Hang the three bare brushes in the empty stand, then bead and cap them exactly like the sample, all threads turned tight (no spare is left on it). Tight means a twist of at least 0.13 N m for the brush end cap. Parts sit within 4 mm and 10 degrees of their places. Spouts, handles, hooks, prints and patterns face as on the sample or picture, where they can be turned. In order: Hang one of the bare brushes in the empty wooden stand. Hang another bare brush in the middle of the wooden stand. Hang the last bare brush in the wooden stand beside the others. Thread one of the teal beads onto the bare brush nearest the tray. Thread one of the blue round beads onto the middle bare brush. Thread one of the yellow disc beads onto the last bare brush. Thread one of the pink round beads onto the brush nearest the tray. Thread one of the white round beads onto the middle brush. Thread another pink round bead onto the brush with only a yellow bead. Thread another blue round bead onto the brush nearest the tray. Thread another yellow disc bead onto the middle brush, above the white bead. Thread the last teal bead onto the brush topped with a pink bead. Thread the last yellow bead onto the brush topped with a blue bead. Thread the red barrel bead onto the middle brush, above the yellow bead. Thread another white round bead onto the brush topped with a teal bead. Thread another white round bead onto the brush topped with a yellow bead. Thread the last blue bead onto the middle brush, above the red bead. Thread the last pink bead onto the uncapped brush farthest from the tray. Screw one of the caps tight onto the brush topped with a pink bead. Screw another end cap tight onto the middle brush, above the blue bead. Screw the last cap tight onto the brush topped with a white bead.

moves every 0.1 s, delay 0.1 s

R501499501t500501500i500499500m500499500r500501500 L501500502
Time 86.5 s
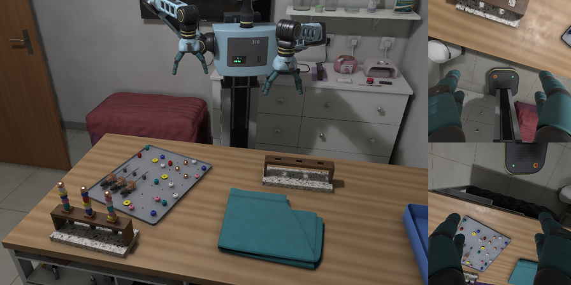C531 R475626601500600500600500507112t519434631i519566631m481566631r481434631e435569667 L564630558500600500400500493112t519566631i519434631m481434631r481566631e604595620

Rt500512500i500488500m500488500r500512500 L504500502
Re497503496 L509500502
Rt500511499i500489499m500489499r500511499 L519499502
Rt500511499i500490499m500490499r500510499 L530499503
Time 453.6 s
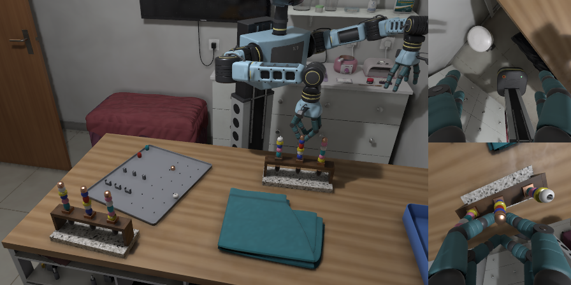C531 R579654515500600500418499558010t519488630i519514631m481506628r481496628e512607551 L682630572500600500416500445112t519566631i519434631m481434631r481566631e678595646

R504499496499545500500
R504499495499546500500
R503499494500546500500
R502499494500546500500
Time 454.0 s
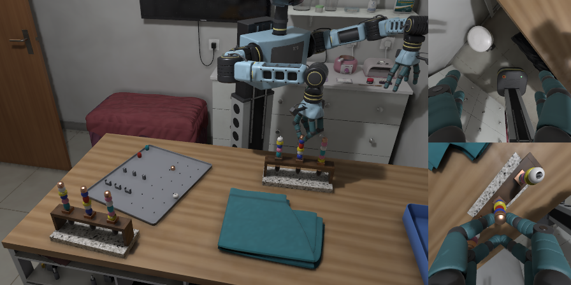C531 R580654513500600500459500591010t518488630i519514631m481506628r481496628e514607551 L682630572500600500416500445112t519566631i519434631m481434631r481566631e678595646

R501499494500546500500e507495500
R500499494499546500500
R499499494499546500500
R498499494499546500500
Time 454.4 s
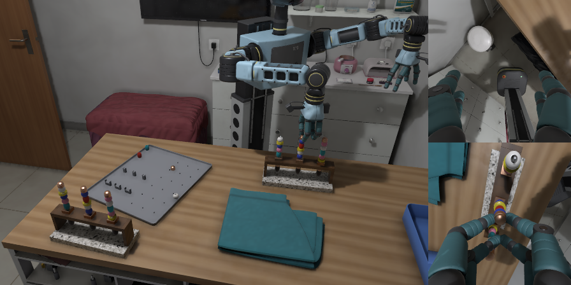C531 R581655511500600500501500600009t518488630i519514631m481506628r481496628e515606551 L682630572500600500416500445112t519566631i519434631m481434631r481566631e678595646

R497499494500546500500
R496499495500546500500
R496499496500546500500
R495499496500547500500
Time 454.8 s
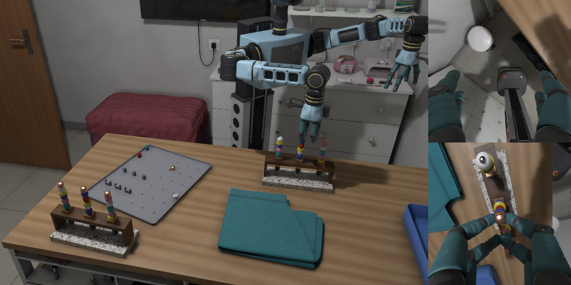C531 R580655509500600500554500584009t518488630i519514631m481506628r481496628e516606551 L682630572500600500416500445112t519566631i519434631m481434631r481566631e678595646

R494499496500547500500
R494499497500547500500
R494499498500545501500
R494499499500537501500
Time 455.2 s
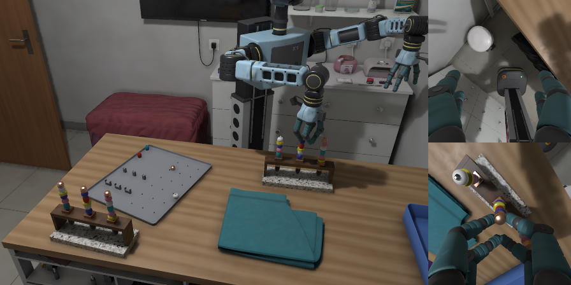C531 R578655507500600501588499548010t517488630i519514631m481506628r481496628e515606551 L682630572500600500416500445112t519566631i519434631m481434631r481566631e678595646

R495499500500528501500
R496499501499521500500
R497499501499517500500
R497499501500516500500t501527484i499458467
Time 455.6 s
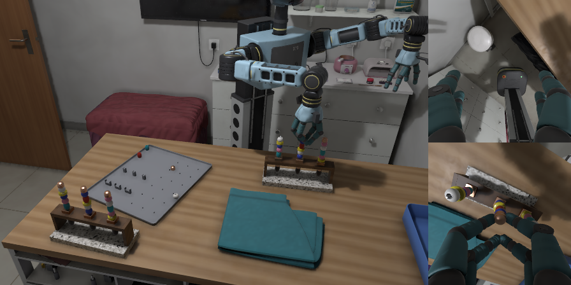C531 R577655507500600500598500518009t518488630i519514631m481506628r481496628e514606551 L682630572500600500416500445112t519566631i519434631m481434631r481566631e678595646

R497499501500516500500
R497499501500518500500e501496501
R497499502500520500500
R497499502500516500500
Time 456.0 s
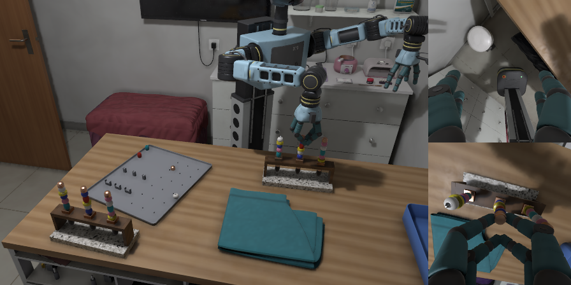C531 R576655506500600500600500503009t518488630i519514631m481506628r481496628e514605551 L682630572500600500416500445112t519566631i519434631m481434631r481566631e678595646

R498499502
hold
hold
hold
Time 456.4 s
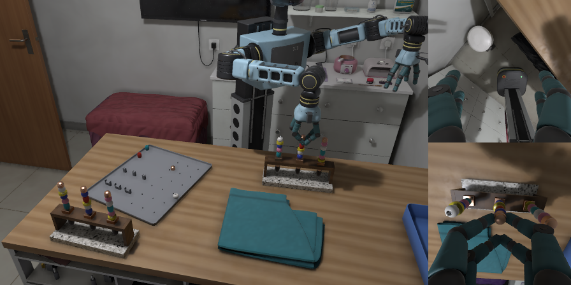C531 R576655507500600501599500489009t518488630i519514631m481506628r481496628e513604552 L682630572500600500416500445112t519566631i519434631m481434631r481566631e678595646

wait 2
Rt500515493i499475487m500482489r500518489
Rt500501500i500500499m500501500r500501500
R500499501500499500500t500498500i500502500m500502500r500498500
Rt500496500i500504500m500504500r500496500
R500499501500498500500
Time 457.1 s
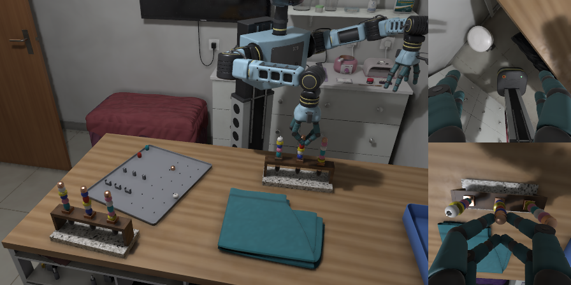C531 R575654506500600501599500489014t518487630i519517631m481508628r481495628e513604552 L682630572500600500416500445112t519566631i519434631m481434631r481566631e678595646

R501499502500495500500
R503499502500483500500i500500499
R505500502500468500500i500499500
R507500503500451500500
